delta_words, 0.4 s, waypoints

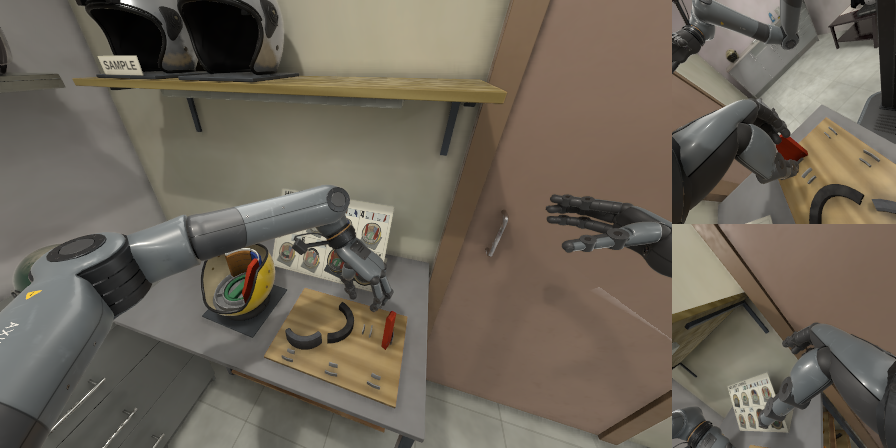R 384 230 347, -87 23 44, 43 -10 90, 96, tips 17 -13 122, 29 106 123, 6 107 125, -18 107 121. L 62 443 367, 5 100 -6, -85 8 51, 37, tips 16 -20 124, 26 -74 125, 6 -74 124, -13 -40 67. Base. Camera 612, 0 55 83, 100 0 0

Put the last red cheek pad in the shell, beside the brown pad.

R right 0 L right 66 down 28 near 12 tipaway 1 cw 2t500500500i500500500m500500500r500500500
